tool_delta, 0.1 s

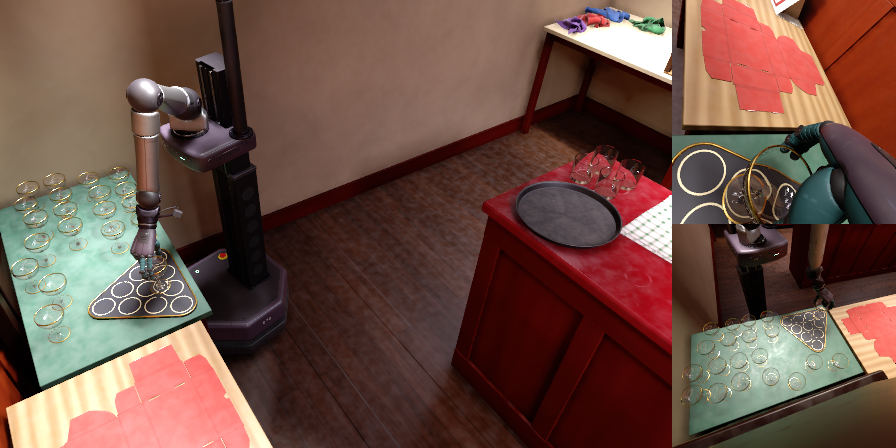R -608 1312 1269, 0 100 0, -11 0 -99, 80, tips 15 -1 124, 24 94 125, 6 94 125, -10 43 56, -22 42 51. Base. Camera 1483, 0 66 75, 100 0 0

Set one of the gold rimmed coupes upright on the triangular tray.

R558516519500500491486t501513501i500494500m500495500r500500500l501499501 B500500500
